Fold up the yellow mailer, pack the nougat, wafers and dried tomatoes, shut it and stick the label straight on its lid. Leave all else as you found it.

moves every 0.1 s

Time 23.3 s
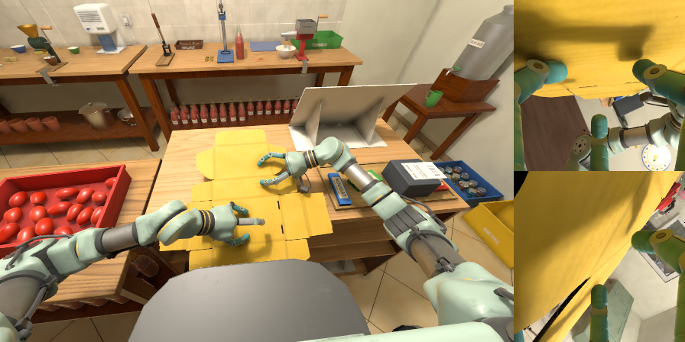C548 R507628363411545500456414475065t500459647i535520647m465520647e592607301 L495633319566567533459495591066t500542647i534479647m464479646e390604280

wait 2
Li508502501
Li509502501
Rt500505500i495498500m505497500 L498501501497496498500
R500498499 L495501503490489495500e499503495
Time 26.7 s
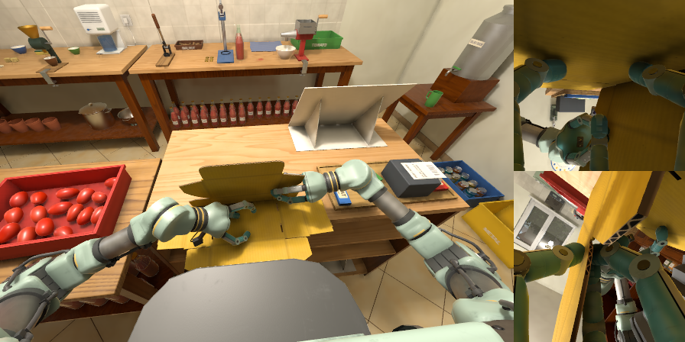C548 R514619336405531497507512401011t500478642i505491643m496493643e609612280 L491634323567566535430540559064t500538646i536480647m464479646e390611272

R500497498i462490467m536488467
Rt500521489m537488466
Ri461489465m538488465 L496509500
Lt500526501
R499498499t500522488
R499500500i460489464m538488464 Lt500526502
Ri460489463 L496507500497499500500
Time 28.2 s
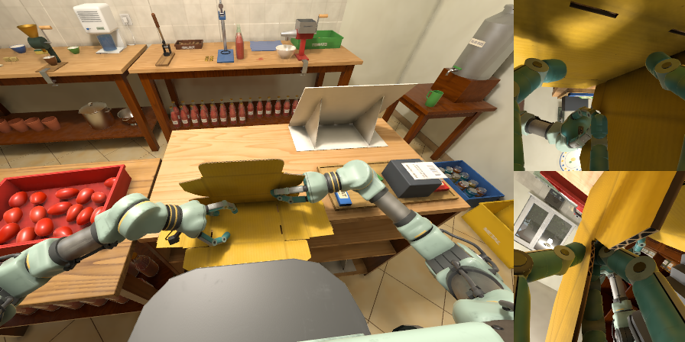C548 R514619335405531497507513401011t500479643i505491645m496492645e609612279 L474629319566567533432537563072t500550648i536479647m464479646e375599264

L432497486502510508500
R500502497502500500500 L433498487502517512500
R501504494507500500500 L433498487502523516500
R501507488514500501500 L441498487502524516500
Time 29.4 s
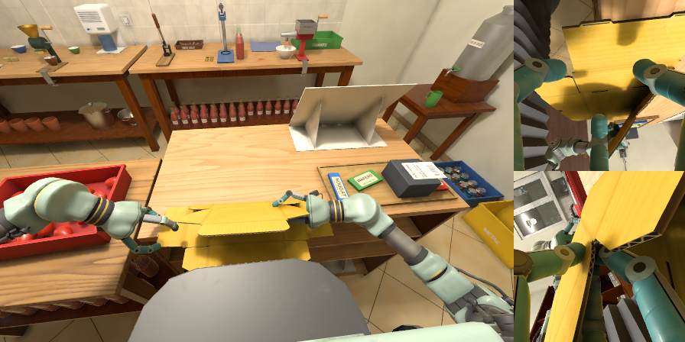C548 R515627325404524513506564424011t500479643i505491645m496492645e613619261 L435629312555583512455518588067t500542647i536479647m464479646e359575250

hold
hold
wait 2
L501500500
hold
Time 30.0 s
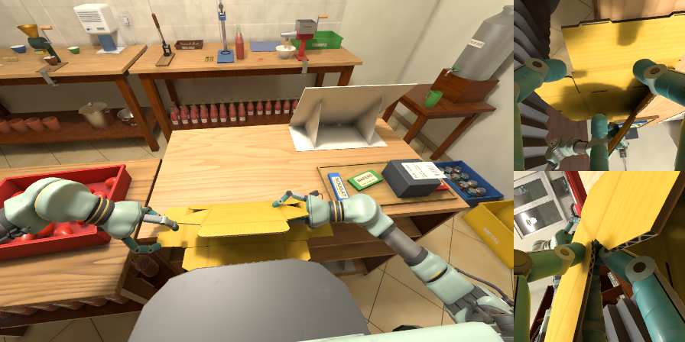C548 R515627325404524513506564424011t500479643i505491645m496492645e613619261 L435629312555583512455517588067t500542647i536479647m464479646e359575250

hold
L500499499
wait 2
R500496504492501499500 Lt500492500i492504500m507504500
R500491509483500499500 L503499500500501501500t500496499i495503499m504502499
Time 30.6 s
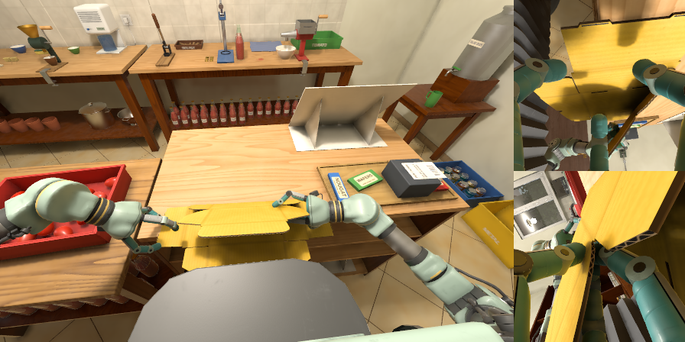C548 R515627325404524512506562422010t500479643i505491645m496492645e613619261 L435629312555583512455517588064t500540647i534480647m465480646e359575250

R499485517473500498500 L513499502501504505500t500486496i482511494m518510495
R499482523465500497500e491487542 L527499506502509511500t500495500i496503500m504502500
R499482529460501497500 L546498511502515519500i498501501m502501501
R499484531458501497500 L561497515502520525500m497499502e549507596
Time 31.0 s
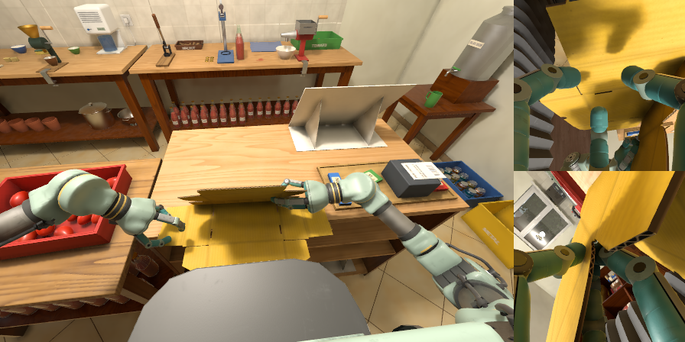C547 R515621333404529501507528404010t500479643i504491645m496492645e611615275 L443630314545589508462511592044t500531646i525486646m474485645e365579262

R499489533457500496500 L568498519502520527500t500489497i485508495m515509495
R499492532459500496500 L568499521501518525500t500498500i501500500m500500501
R499495527465500496500 L566501522500515522500t500492498i492505497m509505497
R499496519473501497500m540487461 L562502522499512519500t500505502i508495503m493496503
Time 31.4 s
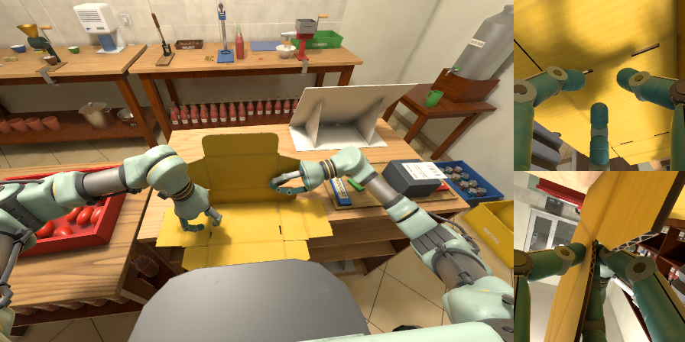C548 R514617343406530486508477403010t500479643i504492645m496493645e604608290 L467630321516599501484501599033t500526645i520489645m479488645e391577297

R499497510484500498500 L552508520500509515500
L539514517500506511500i507496502
Rt500518491i465490471m535490470 L521519511500503506500
Rt500514494i468492477m532492476 L507520505
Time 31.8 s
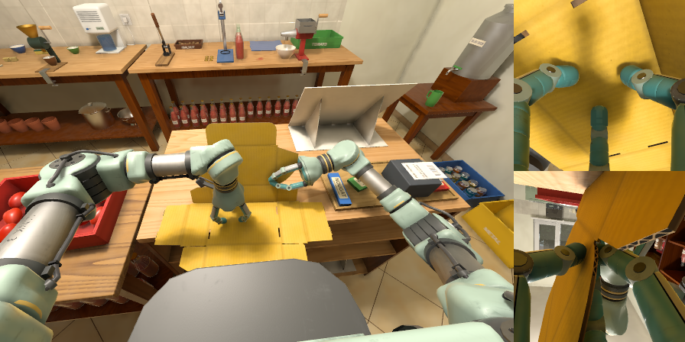C548 R513617346406529481507464407010t500479643i505492645m496493645e601607294 L482635327500600500493500600043t500530647i526485647m475485647e413574311

L500517501
Rt500515493i468492476 L499512499
Rt500518491i464490470m534489471
Rt500521488i461489465m537488465 L499511498
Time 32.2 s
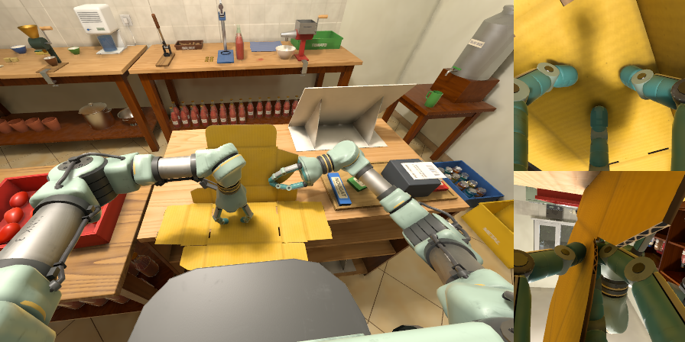C548 R514617346406529482507464407010t500479644i505492646m496493646e601607295 L483637329500600501492500600044t500530646i526485646m475485646e414576312

Rt500523486i459487460m539487461 Lm499500501
Li499500501
Rt500523486 L498511498t500498500i497502500m502502500
R499498500t500518491i467489472m531487473 Lt500494498i492505498m508505498
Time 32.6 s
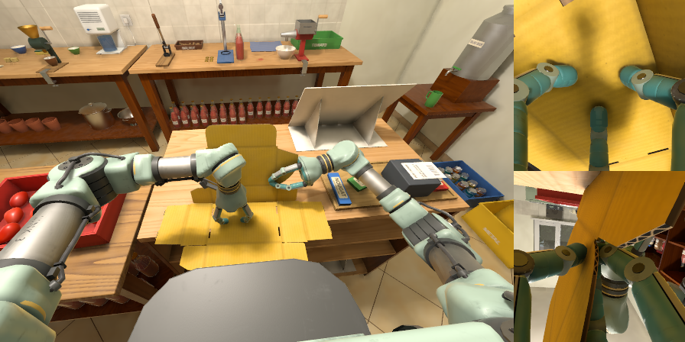C548 R513617346406529481507464407009t500480643i505492646m496493646e601607295 L482637329500600500492500600044t500529646i526484646m475485646e414576312

Rt500506498i487496493m512496493 Lt500489497i487508496m513508496
Rt500499500i501500500m499500500 Lt500489496i486508495m514509495
Rt500498500i502501500m498501500 Lt500493498i492505497m509506497
Rt500498499i502501499m498502499 Lt500499501i500500501m499500501
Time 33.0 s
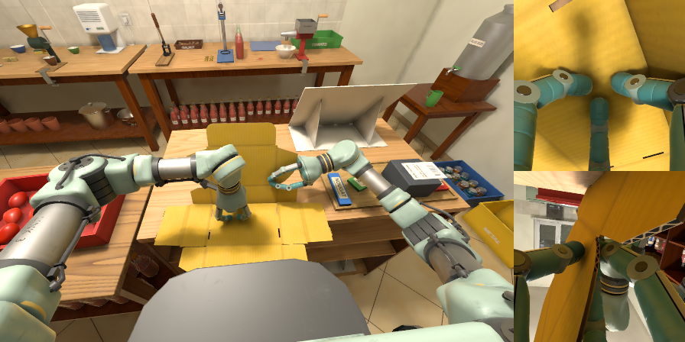C548 R513617346406529482507464407012t500476644i508493647m494494646e601607294 L482638329500600502492498600018t500520642i514492641m488493641e414576311

Rt500497499i502502499m497502499 Lt500511505i512493505m487492505
Rt500485501i514512500m485512500 Lt500513506i513493505m486492505
Rt500472502i524522501m475521501 Lt500514506i514492505m485491505
Rt500473502i526523501m474522501 Lt500514506i513492505m486491505
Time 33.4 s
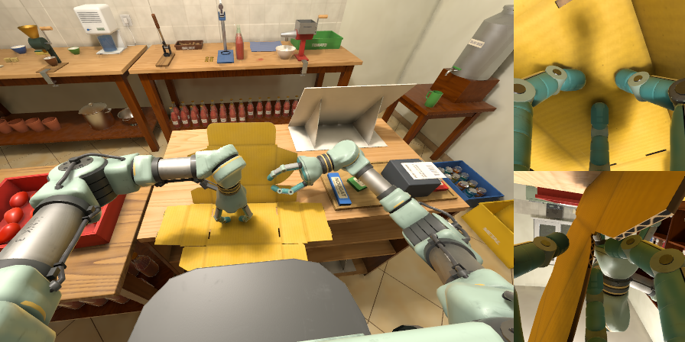C548 R513617347406529482507464407046t500455646i523508647m477508647e601607295 L483638329500600502493498600033t500525645i521489644m479488644e414576312

Rt500487501i518517500m482516500 Lt500514504i512492504m487492504
Rt500499501 L499500500500500500500t500515504i512492504m487492504
Rt500505501 Lt500515504i512492504
Rt500506500i501502500 L499501500t500512503i510493503m489494503
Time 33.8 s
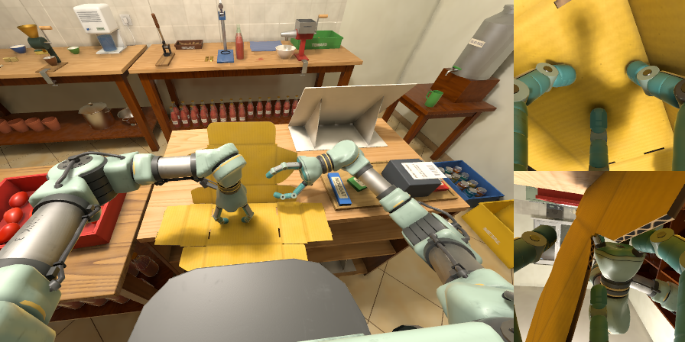C548 R513617346406529482507464407071t500451647i536520647m465520646e601607295 L483637329500600502493498600053t500537649i528483647m471482647e414575311

Rt500507500i500501500 Lt500504501
Rt500507500m500501500 Lt500502500i507497502m494498502
Lt500499500i505498502m496498502
Lt500496499i504499502m497499501
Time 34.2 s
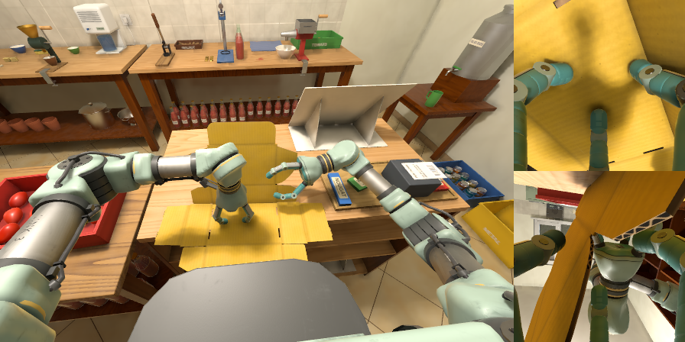C548 R513617346406529482507464407067t500458647i536521647m465520646e601607295 L483637329500600502493498600056t500539649i530482648m470482648e414575311

Lt500492498m497500501
L498508496499500500500t500493498i503500501m498500501
R499500499 L497515495498500500500t500495499i502500501m499500501
R499501500 L497517495i501500500m500501500
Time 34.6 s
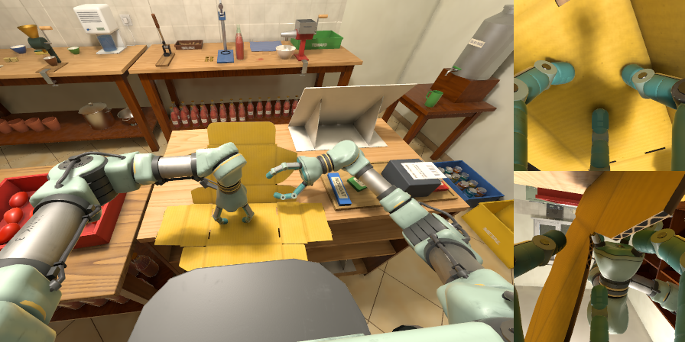C548 R513617346406529482507464407066t500458647i536521647m465521646e601607295 L483637329500600500493500600050t500531647i530484647m470484647e414575312

R499501500 L496517496i500500501
Lm501499501
Lt500499500i499499502m502499501
Li498499502m503499502
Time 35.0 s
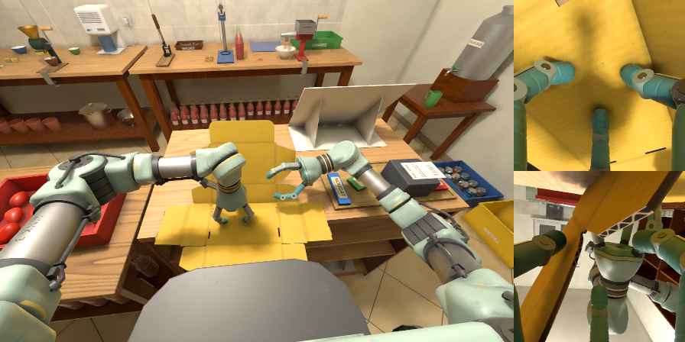C548 R513617347406529482507464407066t500458647i536521647m465521646e600607296 L483637329500600500493500600050t500531647i530484646m470484647e414575312

Lm504500502
Li497500502m505500501
Li496500502
R498499501 L497516496500500500500m506500501
Lt500498499i495500501m507500500
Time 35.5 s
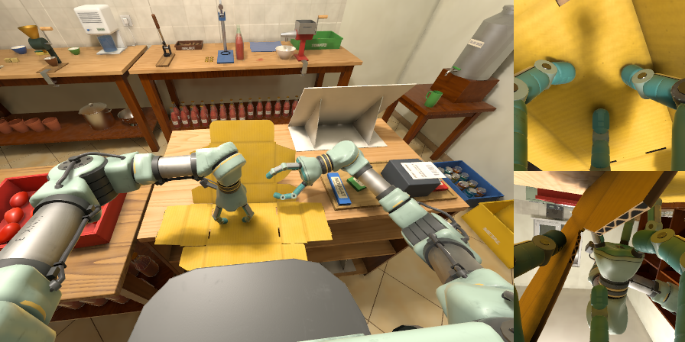C548 R513617347406529482507464407066t500458647i536521647m465521646e600607296 L483637329500600500493500600049t500531647i530484647m470485647e414575312

Li494500501m508500500
hold
Lt500500501i493499501m509499500
Li492499501m510499500
R502499500 Lt500501500i491499501m511499500
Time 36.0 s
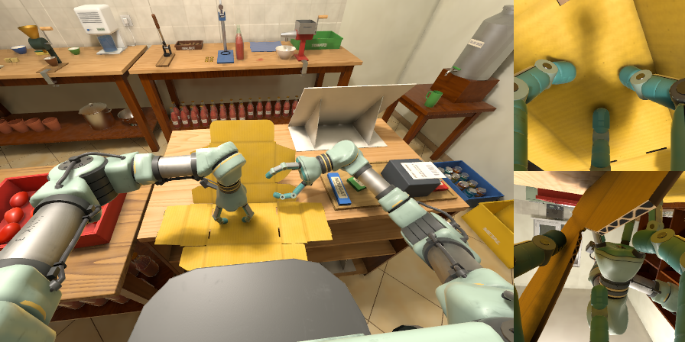C548 R513617347406529482507464407066t500458647i536521647m465521646e600607296 L483637329501600499493501600047t500529647i530485647m471485647e414575312

R512495502 Lm511499500
R526490505 Li490499501
R542484508 Lm510498500
R552485509498502497500 L497516498i490498501
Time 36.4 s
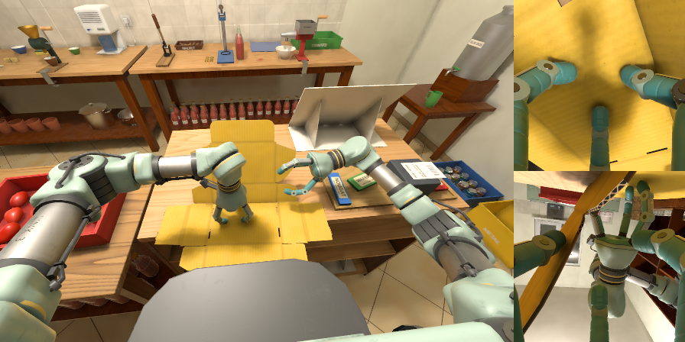C548 R524614349406529482507464407066t500458647i536521647m465521646e605603295 L483637329500600499493501600046t500530646i529486647m474486647e415575312

R552496507493505489500 Li489498500
R542512501488509479500
R525531494482515468500 Li488498500m508498499
R506540490481518465500
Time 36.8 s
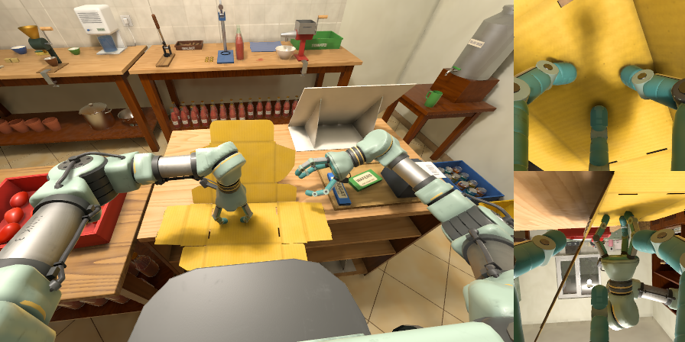C547 R539621349416553487481450415066t500459647i536521647m465521646e614594292 L482637329500600499493501600045t500530646i528485647m475485647e414575312

R484536490485517471500
R470524488490513481500 L498516497i488498500m505498500
R465509479493510491500e491513500 Lt500501501m502499500
R468496470493511498500 Lm501499500
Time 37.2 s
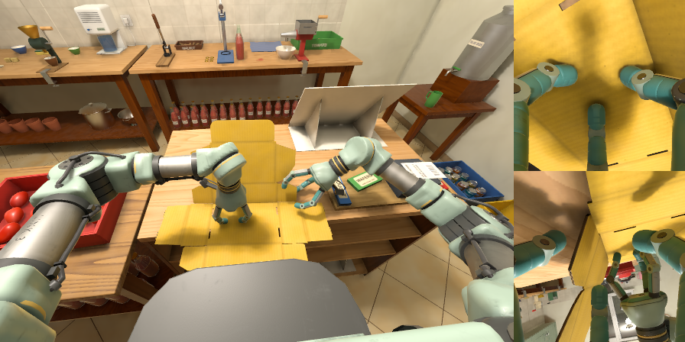C548 R530629343428569492457446428066t500459647i536521647m465521646e614595293 L482637329499600499493501600042t500529646i527484646m479484646e415575312

R472485463489517504500 Lm500499501
R471480464485522509500 Lm499499501
R464480474484523517500 Li489499500m498499501
R457486489486521522500 Lt500502501m497499501
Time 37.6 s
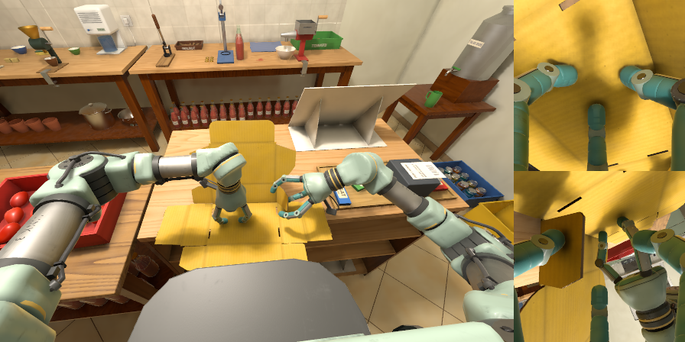C547 R517623333418557502449429451068t500457647i536521647m465521646e615603285 L482637329499600500493500600042t500529646i526485646m479484646e414575313

R455495507492517521500t500502499 Lm496499502
R460503518497513515500t500503499 Lm495500502
R470508521500508508500 Lt500502502m494500502
R484507514 Lm493500502
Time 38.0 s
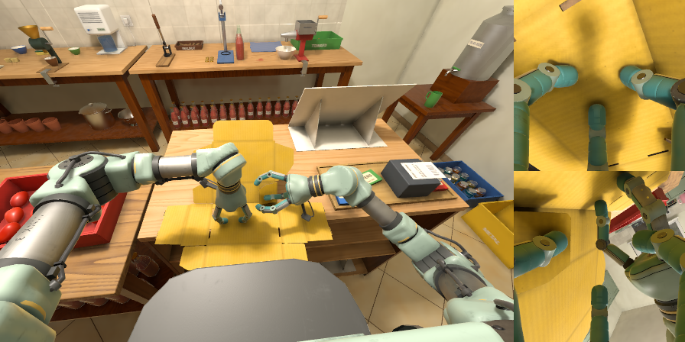C547 R504623339410543512456419462065t500460646i536521647m465521646e604615282 L482637329499600500494500600042t500529646i526485646m478485646e415575313

R500500500500500501500 Lm492500502
R515494488500497498500
R531491480500493493500 Lt500503501m492499502
R540492480500491488500t500499501 Lm492499502
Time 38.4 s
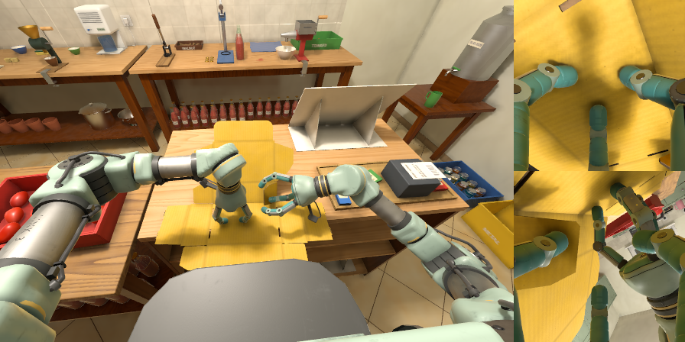C547 R511622334412547508454421459065t500460646i536521647m465521646e608613281 L482637329499600501494499600042t500529647i526484646m476485646e415575313

R540496487501491487500 Lt500504501m491499502
R531499494501493489500t500499500 Li490500500
R518500499 Li491500501m491499503
R507500500 Lm491498503
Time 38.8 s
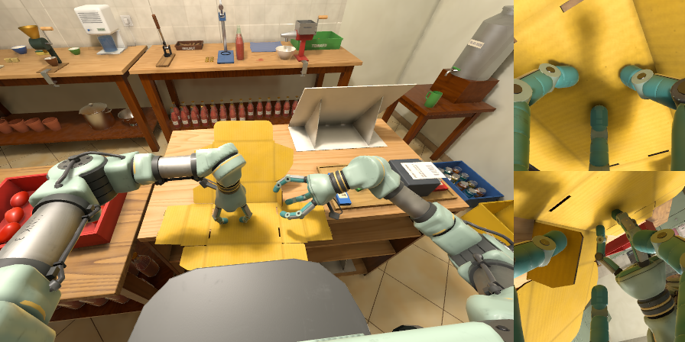C547 R521621331418557502448427455066t500459646i536521647m465521646e617603281 L482637329499600500494500600042t500530647i525485646m475486646e414575313

Lm491498503
Lm490498503
hold
Li493499501m490497503
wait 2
R500500501 Lm489497503
Li494499500m489496503
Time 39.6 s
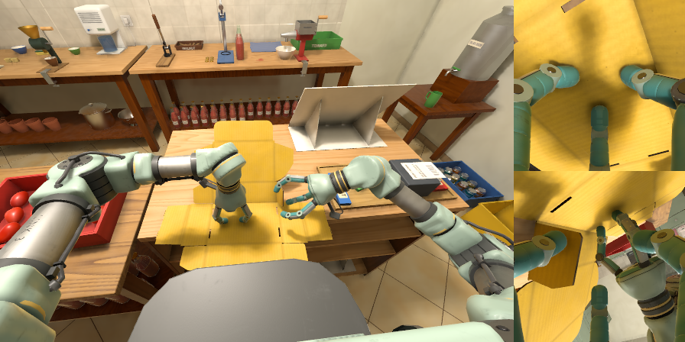C547 R521622332418557502448427455066t500459646i536521647m465521646e617603281 L482637329499600500493500600042t500530647i525485647m475486646e415575313

hold
Lm488496503
Li495499500
R501500500 Li495499501m488496503
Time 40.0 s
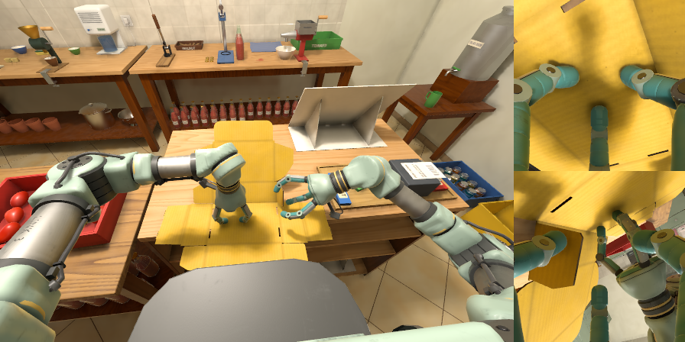C547 R521622332418557502448427455066t500459646i536521647m465521646e617603281 L482637329500600500493500600043t500530646i525485646m475486646e414575312

R508498494497501503500
R518496486493502508500 Lm487496503
R532493473486504515500 Li496499501
R545492462481505521500e529497441 Lm487495503
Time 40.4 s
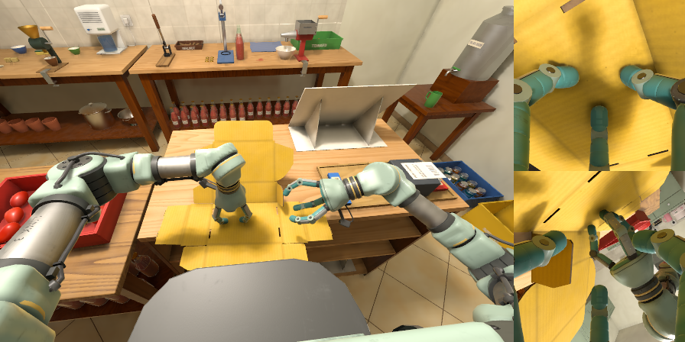C547 R529620325412547499457417466066t500459646i536521647m465521646e622603273 L482637329500600500493500600043t500530646i525485646m475485646e414575312

R546498452479506524500e532489431
R539508446481508525500e530481431 Lt500504502m487495504
R528520443483510525500e525477436 Li497499502m486495504
R520530441485511525500e511492438
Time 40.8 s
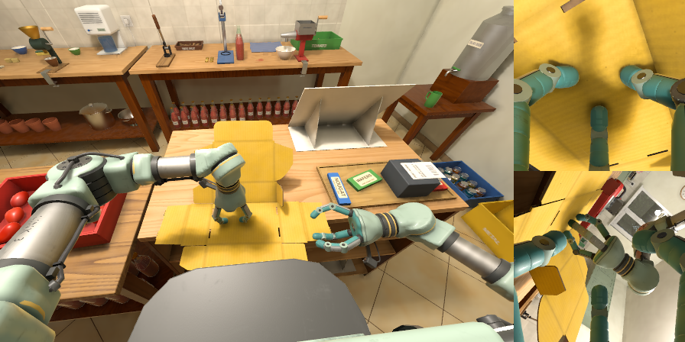C547 R542623305401516501484402490066t500459646i536521647m465521646e633597248 L482637330500600500493500600043t500530647i525485646m475485646e414575313

R510537451488509521500
R498542468493506514500 Li498498501
R482535486497503507500 Lt500504501
R464521495 Li498498501m486494503
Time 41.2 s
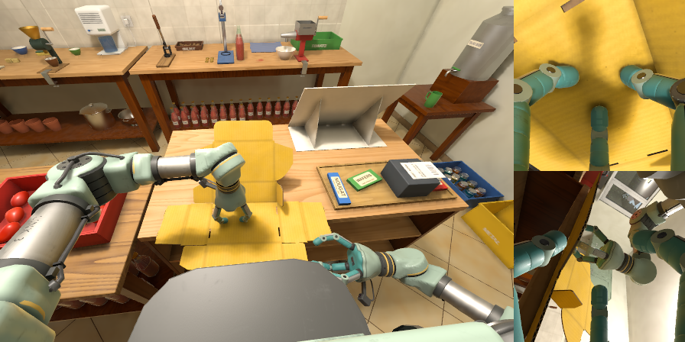C547 R540636294400500509500400499066t500459646i536521647m465521646e629604234 L482637330500600500493500600043t500530647i525485646m474485646e414575313

R452506499
R447498499 Li499498501
R452496499 Lm485495504
R462497499 Li499499502
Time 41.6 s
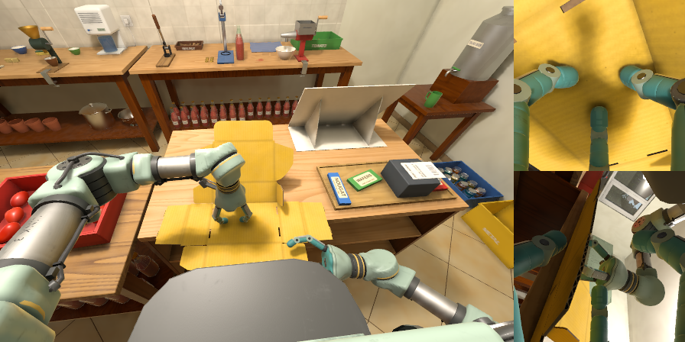C547 R522636294400500508500400499066t500459646i536521647m465521646e622613237 L482637330500600500493500600043t500530646i525485646m474485646e414575313

R476494500496499499500
R488488502490498499500
R497479507481498500500 Lt500505501i500499502
R500473513470499500500e513484522 Lm485494504
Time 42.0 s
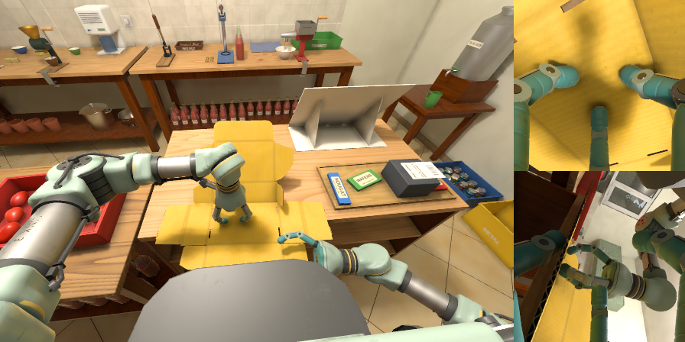C547 R517632295400501506500401516067t500458646i536521647m465521646e622614242 L482637330500600500493500600043t500530646i525485646m474485646e414575313

R500471520461502499500
R499473525458504497500t500503500 Lt500505502
R498477530461505494500t500506500 Li501498502m484494504
R496481533469505490500t500508500
